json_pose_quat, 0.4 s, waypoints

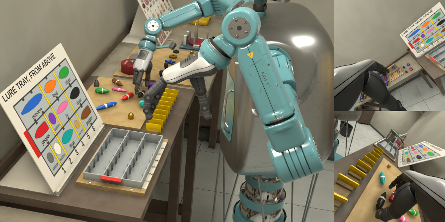R 413 -389 49, 1 1 -100, 40 92 2, 45, tips 16 6 125, 15 88 126, 6 44 75. L 309 475 389, 0 0 -100, -100 0 0, 96, tips 15 12 123, 21 -106 124, 4 -106 125. Base. Camera 352 1483 900, -2 -89 -45, -100 -1 5
{"right": {"position": [0.413, -0.389, 0.049], "rotation": [0.004, 0.206, 0.979, 0.008], "gripper": 0.045, "thumb": [0.016, 0.006, 0.125], "index": [0.015, 0.088, 0.126], "middle": [0.006, 0.044, 0.075]}, "left": {"position": [0.309, 0.475, 0.389], "rotation": [0.000, 0.706, -0.708, 0.001], "gripper": 0.096, "thumb": [0.015, 0.012, 0.123], "index": [0.021, -0.106, 0.124], "middle": [0.004, -0.106, 0.125]}, "base": [0.000, 0.000, 0.000]}

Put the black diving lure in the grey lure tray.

{"right": {"position": [0.413, -0.389, 0.025], "gripper": 0.038, "thumb": [0.016, 0.009, 0.125], "index": [0.015, 0.083, 0.126], "middle": [0.006, 0.044, 0.073]}}
